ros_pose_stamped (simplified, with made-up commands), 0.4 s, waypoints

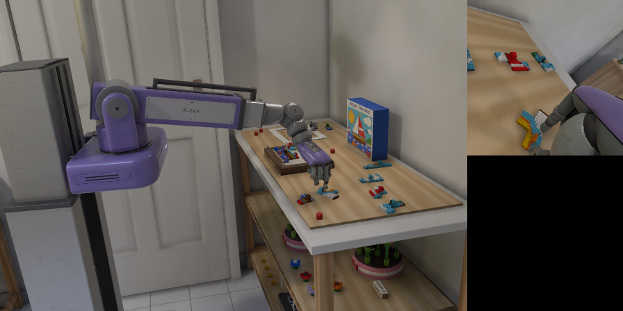R 625 25 44, 0 0 -100, 55 -83 0, 6, tips 15 30 122, 15 67 123, 7 36 87, -9 31 78, -18 32 70. Base. Camera 355 -1212 582, 1 95 -33, 100 -3 -8
pose: {position: {x: 0.6245, y: 0.0254, z: 0.0436}, orientation: {x: -0.957, y: -0.290, z: 0.000, w: 0.001}}
gripper: {position: 0.0065}
thumb: {thumb_x: 0.0151, thumb_y: 0.0301, thumb_z: 0.1221}
index: {index_x: 0.0151, index_y: 0.0669, index_z: 0.1228}
middle: {middle_x: 0.0065, middle_y: 0.0364, middle_z: 0.0868}
ring: {ring_x: -0.0088, ring_y: 0.0314, ring_z: 0.0785}
little: {little_x: -0.0181, little_y: 0.0321, little_z: 0.0700}
base: {forward: 0.0000, left: 0.0000, turn_left: 0.000}

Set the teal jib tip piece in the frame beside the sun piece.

pose: {position: {x: 0.6245, y: 0.0256, z: 0.0327}, orientation: {x: -0.959, y: -0.283, z: 0.000, w: 0.001}}
gripper: {position: 0.0004}
thumb: {thumb_x: 0.0152, thumb_y: 0.0368, thumb_z: 0.1221}
index: {index_x: 0.0162, index_y: 0.0609, index_z: 0.1217}
middle: {middle_x: 0.0067, middle_y: 0.0365, middle_z: 0.0859}
ring: {ring_x: -0.0087, ring_y: 0.0310, ring_z: 0.0781}
little: {little_x: -0.0177, little_y: 0.0320, little_z: 0.0701}
base: {forward: 0.0002, left: -0.0008, turn_left: 0.000}
